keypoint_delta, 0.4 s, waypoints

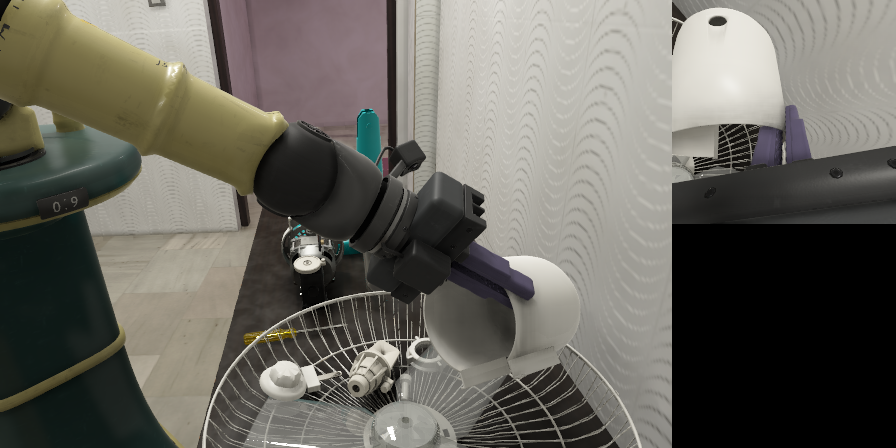R 146 237 367, 84 53 -5, 50 -81 -30, 6. Camera 1181, -2 41 91, 100 6 0

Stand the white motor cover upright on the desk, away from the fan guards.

R575462604446532585452551590
